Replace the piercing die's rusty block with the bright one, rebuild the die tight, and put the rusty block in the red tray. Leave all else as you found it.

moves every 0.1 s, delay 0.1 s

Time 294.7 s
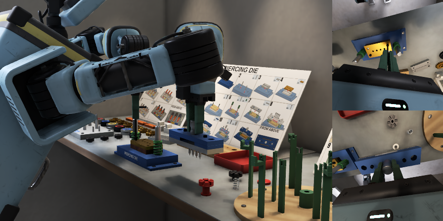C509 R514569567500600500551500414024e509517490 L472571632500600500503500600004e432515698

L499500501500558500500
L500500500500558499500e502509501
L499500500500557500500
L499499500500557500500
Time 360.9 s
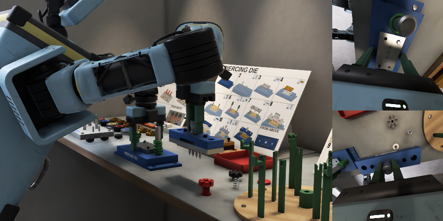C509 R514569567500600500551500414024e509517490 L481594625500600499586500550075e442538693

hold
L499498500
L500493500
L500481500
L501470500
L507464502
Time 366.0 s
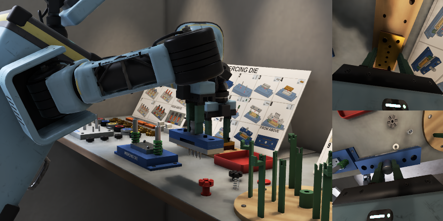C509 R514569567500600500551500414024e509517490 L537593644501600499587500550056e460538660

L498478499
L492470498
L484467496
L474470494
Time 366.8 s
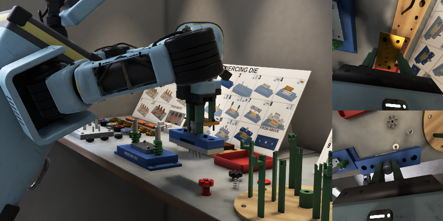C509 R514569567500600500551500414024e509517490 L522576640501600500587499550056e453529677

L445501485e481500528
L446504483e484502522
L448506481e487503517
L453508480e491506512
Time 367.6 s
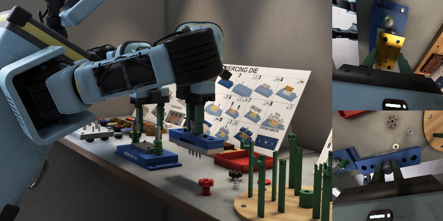C509 R514569567500600500551500414024e509517490 L483581626501600499587500550056e442531693

L496507498
L499502500
hold
hold
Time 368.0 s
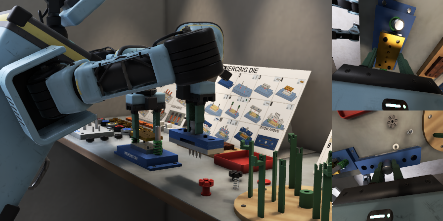C509 R514569567500600500551500414024e509517490 L480584625500600499587500550056e442533693

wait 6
L499499500
hold
L499500500500499500500
L499502500
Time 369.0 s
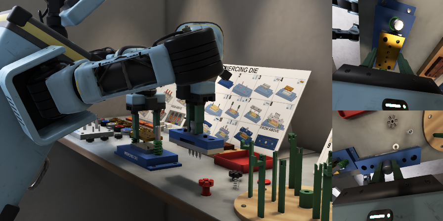C509 R514569567500600500551500414024e509517490 L481585625500600499587500550056e442533693

L499503500
L499503500
L499503500
L499504500
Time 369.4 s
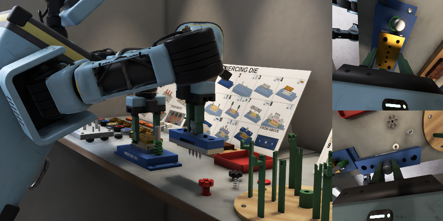C509 R514569567500600500551500414024e509517490 L481587625500600499586500550056e442534693

L499504500
L499503500
L499503500
L499503500
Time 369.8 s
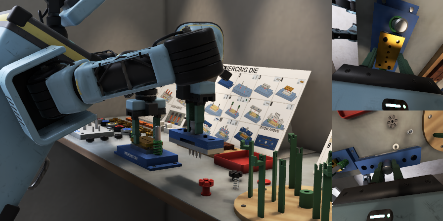C509 R514569567500600500551500414024e509517490 L481589625500600499586500550056e442535693

L499503500
L499503500
L499503500
hold
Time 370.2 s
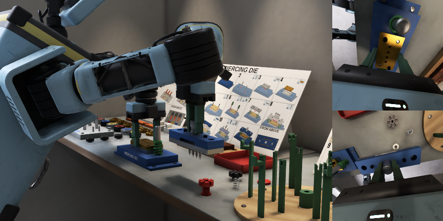C509 R514569567500600500551500414024e509517490 L481591625500600499586500550056e442537693

hold
L499498500
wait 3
L499500500500500500519
hold
hold
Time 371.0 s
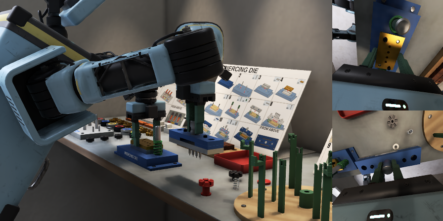C509 R514569567500600500551500414024e509517490 L481591625500600499586500550062e442537693

hold
L499499500
L499497500
L499493500
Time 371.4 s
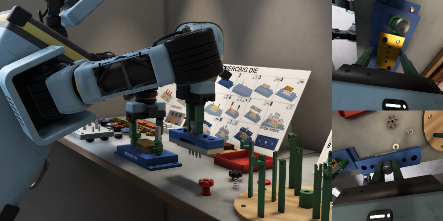C509 R514569567500600500551500414024e509517490 L481591625500600499586500550075e442537693

L500486501500497500500
L503480504500491500500
L506477508500482500500
L510480512500473500500
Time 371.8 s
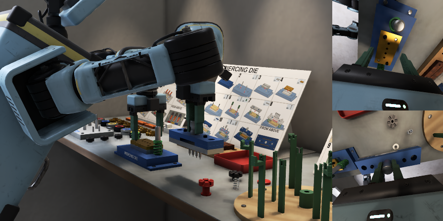C509 R514569567500600500551500414024e509517490 L482584626500600499581500558075e442534693

L513486516500465500500
L515492519500459500500
L517494520500456500500
L517495521500455500500e497492502
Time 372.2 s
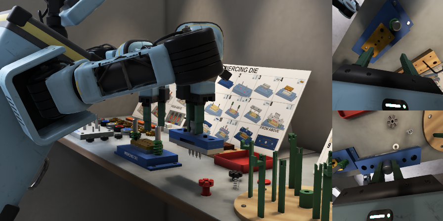C509 R514569567500600500551500414024e509517490 L488579633500600499539501592075e440531694

L517495521500455500500
L517495521500455500500
L517495520500455501500
L517495520501455500500
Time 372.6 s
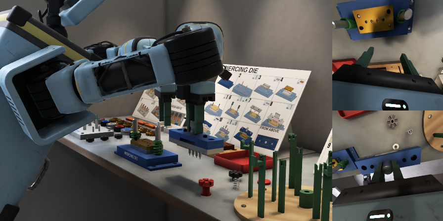C509 R514569567500600500551500414024e509517490 L496577642500600499473501596075e439528696

L517495520501455500500
L516495520500455500500
L516495521500455500500
L517495521500455500500
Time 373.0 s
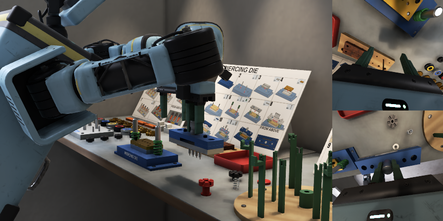C509 R514569567500600500551500414024e509517490 L503575651500600499419500559075e439527695

L517495520501455500500e504493496
L517495520501455500500e505492493
L517496520500456500500
L515498518500459500500
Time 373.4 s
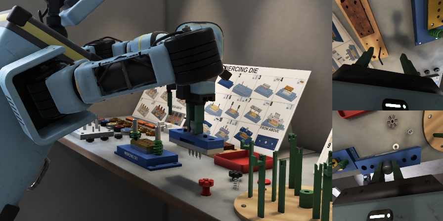C509 R514569567500600500551500414024e509517490 L511573660500600500400500495075e441525693

L512501515500467500500
L508502511501476499500
L504504506501486499500
L502504503500494500500
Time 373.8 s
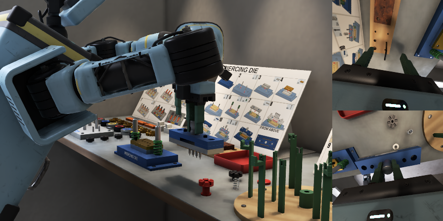C509 R514569567500600500551500414024e509517490 L516574666500600500412500452075e442525691

hold
L499500500500500500500
hold
hold
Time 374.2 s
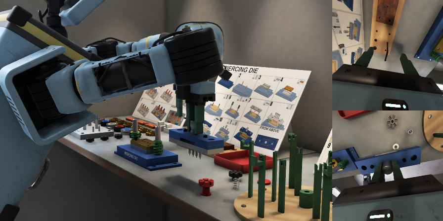C509 R514569567500600500551500414024e509517490 L516575666500600500413500450075e443525691

hold
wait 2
L499503501500500499460
L499507501499500499460
L498513501499500499464
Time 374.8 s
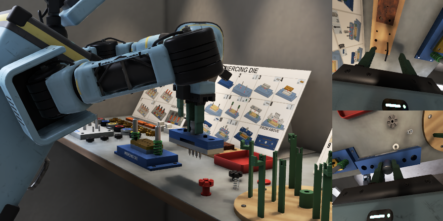C509 R514569567500600500551500414024e509517490 L516575666500600500413500450059e443525691

L499517501499500498500
L499520501499500498500
L499518501499500499500
L499513501
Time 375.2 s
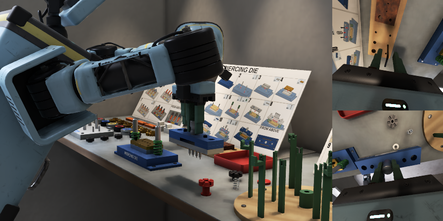C509 R514569567500600500551500414024e509517490 L516583667502600498413501450031e441529693

L499508500
L499503500
L499501500
hold
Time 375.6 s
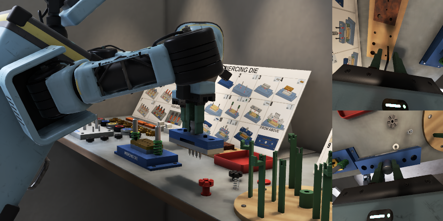C509 R514569567500600500551500414024e509517490 L516586667502600498413501450031e441531694

hold
L499499500500500499470
hold
L499499500500500500500
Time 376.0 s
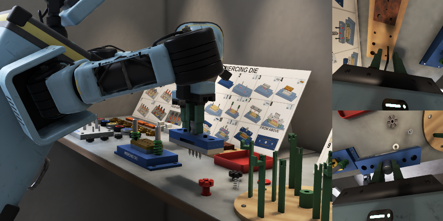C509 R514569567500600500551500414024e509517490 L516586667503600498413502450023e441531694

hold
hold
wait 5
L499497500
L499493500
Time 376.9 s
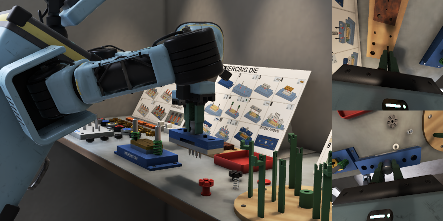C509 R514569567500600500551500414024e509517490 L516586667503600498413501450004e441531694

L499486500
L499479499
L496471497500502500500
L490467493500504500500
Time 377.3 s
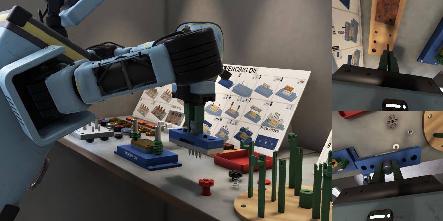C509 R514569567500600500551500414024e509517490 L516579666503600498413501450004e441529694

L482468487500507500500
L473474480501510500500
L465481474501514501500
L459487468501517501500e486489510
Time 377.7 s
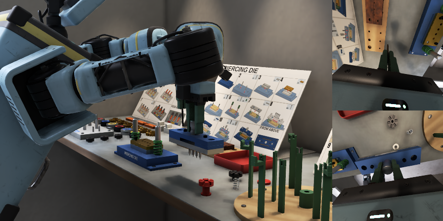C509 R514569567500600500551500414024e509517490 L507567660503600499408502461004e438523696

L456491466501518501500
L456491466501518501500
L456491466500518502500
L457492467500517502500
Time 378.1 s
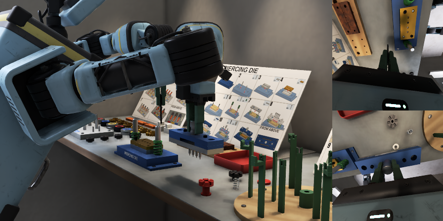C509 R514569567500600500551500414024e509517490 L489563645502600500401502487004e433519699

L462497471500515501500
L469502475500513501500
L478507483500509501500
L487509490500505501500
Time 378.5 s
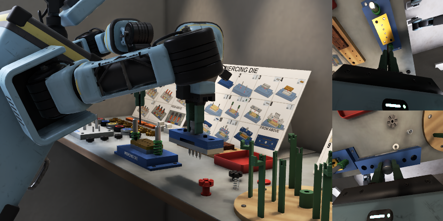C509 R514569567500600500551500414024e509517490 L475562634500600500400500508004e433517699

L493509495
L497507498500501500500
L499504500
hold
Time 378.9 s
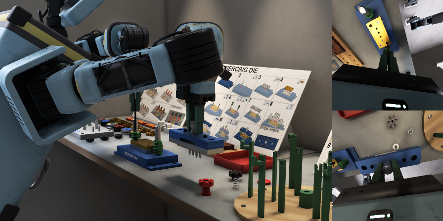C509 R514569567500600500551500414024e509517490 L472566632500600500401500511004e434519698

hold
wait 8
L500503501500506500500
L500506501500512500500
L500508501500514500500e499505503
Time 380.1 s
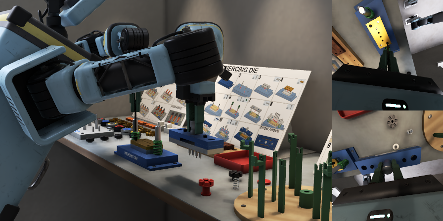C509 R514569567500600500551500414024e509517490 L472567632500600500401500515004e434519698

L499508501500513499500e499504502
L499507500500508499500e500504501
L499505500e500503501
L500504500e500502501
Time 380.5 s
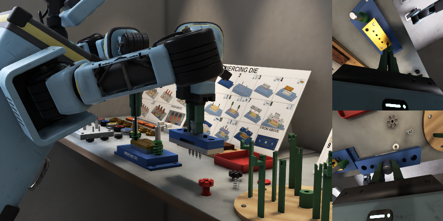C509 R514569567500600500551500414024e509517490 L473570632500600500405500532004e434521699

L499504500
L499504500
L499504500500502500500
L499503500500512500500
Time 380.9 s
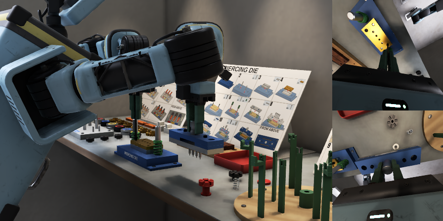C509 R514569567500600500551500414024e509517490 L473572632500600500405500532004e434522699

L500501500500522500500
L500501500500527500500
L500500500500529500500
L499500500500529500500
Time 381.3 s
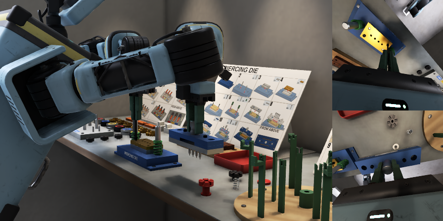C509 R514569567500600500551500414024e509517490 L473572632500600500417500556004e434524699

L499500500500528500500
L499500500500528500500
L499500500500526500500
L499500500500516500500
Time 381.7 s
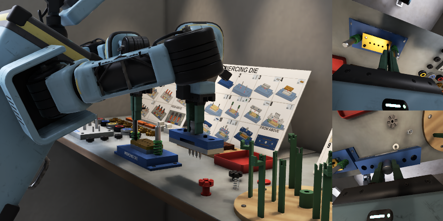C509 R514569567500600500551500414024e509517490 L473572632500600500447500585004e435526699

L499500500500506500500
hold
hold
L499501500500524500500e501498498
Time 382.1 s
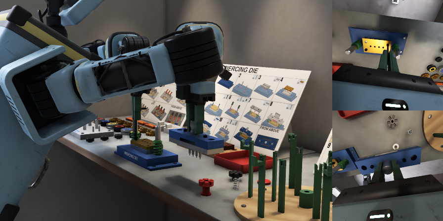C509 R514569567500600500551500414024e509517490 L473572632500600500461500592004e435527699

L499501499500548500500
L499501499500557500500
L499501499500557500500
L499501499500558500500
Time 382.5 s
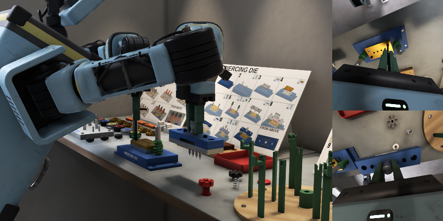C509 R514569567500600500551500414024e509517490 L473572632500600500515500599004e435528699

L498501499500558500500
L498501500500558500500e500505501
L498501500500558500500
L498501500500558500500
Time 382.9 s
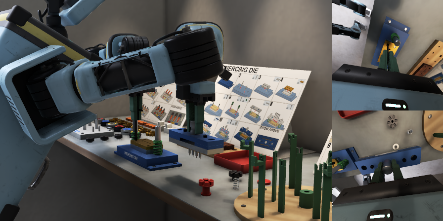C509 R514569567500600500551500414024e509517490 L473572631500600500584500554004e436531698

L498501500500558500500
L498501501500558500500
L498501501500559500500e500504500
L498501501500558500500
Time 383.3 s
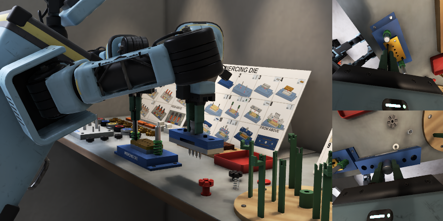C509 R514569567500600500551500414024e509517490 L472573631500600500596500472004e437534698

L498501501500558500500
L499501501500558500500
L499501501501558500500
L499501501500558500500e500503500
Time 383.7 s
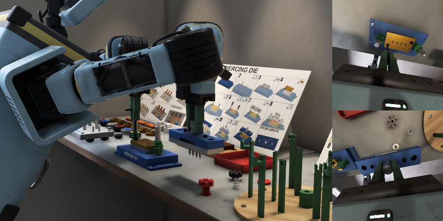C509 R514569567500600500551500414024e509517490 L472573631500600499541500409004e437536698

L499501502500558500500
L499500502500558500500
L499500501500554500500
L499497501500534500500e499496501
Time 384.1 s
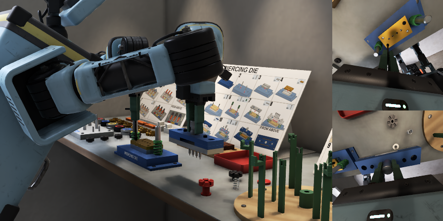C509 R514569567500600500551500414024e509517490 L472573632500600500458500409004e437538698

L499494500500509500500e498485502
L499494500500479500500e494469504
L499498499501455500500e495473503
L499499499500444499500
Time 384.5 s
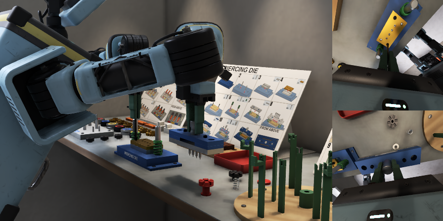C509 R514569567500600500551500414024e509517490 L472571632500600500443500418004e436532699

L499500499500442500500e498491501
L499499499500442500500
L499499499499443500500
L499499499500443500500e498491499
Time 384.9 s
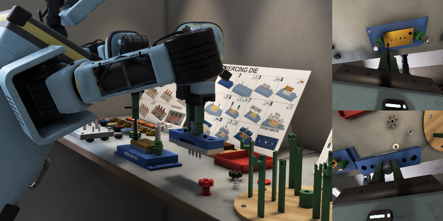C509 R514569567500600500551500414024e509517490 L472571632500600500524500403004e435527699

L500500499500442500500
L500500499500442499500
L500499500500442499500
L500499500500442500500e498489499
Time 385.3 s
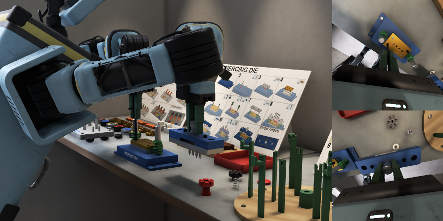C509 R514569567500600500551500414024e509517490 L472571631500600500589500454004e435523699

L500500500499442500500
L500499500500443500500
L500499500500443500500e498491499
L500499500500442500500
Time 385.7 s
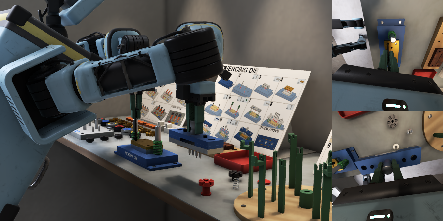C509 R514569567500600500551500414024e509517490 L473571631500600500593500537004e434520698

L500500501500442500500e497489499
L500499501500442500500
L500499501500442499500
L499500501500442500500e496488499
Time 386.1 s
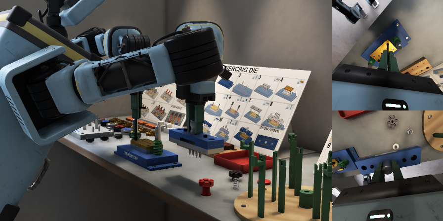C509 R514569567500600500551500414024e509517490 L473571631500600500533500594004e433515698

L499500501500447500500
L499503501500466500500
L499506500500487500500e502507501
L499505500e502509502
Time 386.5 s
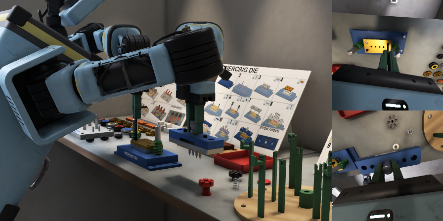C509 R514569567500600500551500414024e509517490 L473572632500600500463500593004e432511697

L499502500
hold
hold
L499501500500524500500
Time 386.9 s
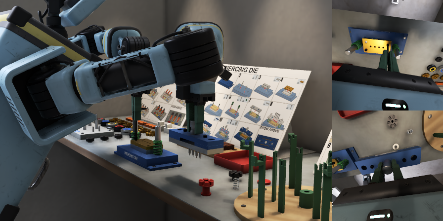C509 R514569567500600500551500414024e509517490 L473573632500600500461500592004e432513698

L499501499500548500500
L499501499500558500500e503510501
L499501499500559500500
L499501499500559500500
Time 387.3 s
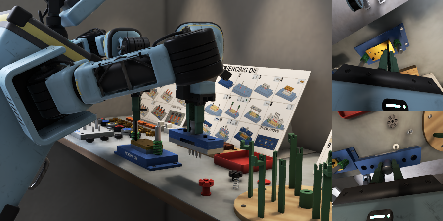C509 R514569567500600500551500414024e509517490 L473573632500600500525500597004e433516698

L499501499500558500500e503509500
L498501500500558500500
L498501500500559500500
L498501500500559500500e501510502
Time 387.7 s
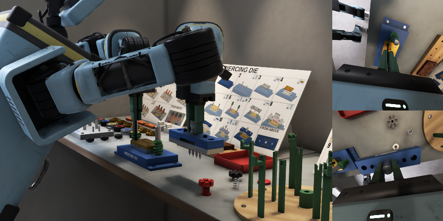C509 R514569567500600500551500414024e509517490 L473573631500600500589500545004e434520698

L498501500500559500500
L498501501500559500500e501508501
L498501501500559500500
L498501501500558500500
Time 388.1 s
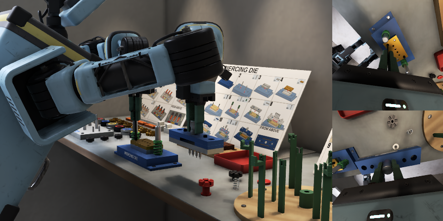C509 R514569567500600500551500414024e509517490 L472573631500600500592500461004e435524699

L499501501500558500500e501506500
L499501501500559500500
L499501501500559500500
L499500501500558500500
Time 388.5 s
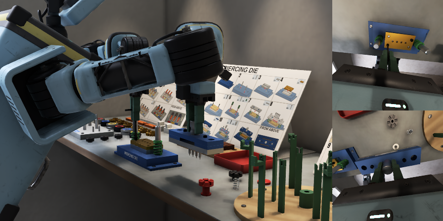C509 R514569567500600500551500414024e509517490 L472573631500600500531500405004e435527699

L499500501500558500500e501506500
L499500501500558499500
L500500501500554499500
L500497501500534500500
